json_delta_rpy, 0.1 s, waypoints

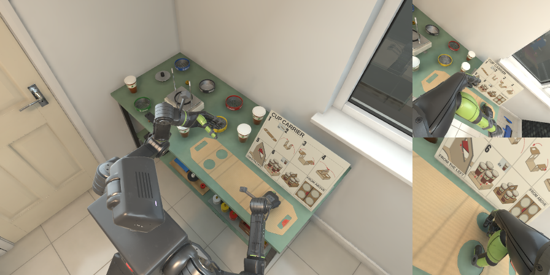R 530 -161 -3, 0 0 -100, 100 -1 0, 29, tips 16 16 107, 16 77 107, 6 43 74, -10 40 65, -22 39 59. L 462 96 419, 28 -87 -40, -78 -45 43, 96, tips 15 12 123, 21 -106 124, 4 -106 125, -13 -107 122, -28 -104 102. Base. Camera -13 -353 1266, 40 43 -81, 71 -70 -3

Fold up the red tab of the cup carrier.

{"right": {"position": {"x": 0.1, "y": 0.5, "z": 6.8}, "rotation": {"roll": -0.1, "pitch": 0.0, "yaw": -0.2}, "thumb": {"thumb_x": -0.2, "thumb_y": -0.3, "thumb_z": 0.3}, "index": {"index_x": 0.4, "index_y": 0.2, "index_z": 0.9}, "middle": {"middle_x": 0.0, "middle_y": 0.1, "middle_z": -0.1}, "ring": {"ring_x": -0.1, "ring_y": -0.1, "ring_z": -0.1}, "little": {"little_x": 0.3, "little_y": 0.0, "little_z": -0.3}}, "left": {"position": {"x": 0.0, "y": -0.3, "z": 0.0}}, "base": {"forward": 0.1, "left": -0.3, "turn_left": 0.0}}
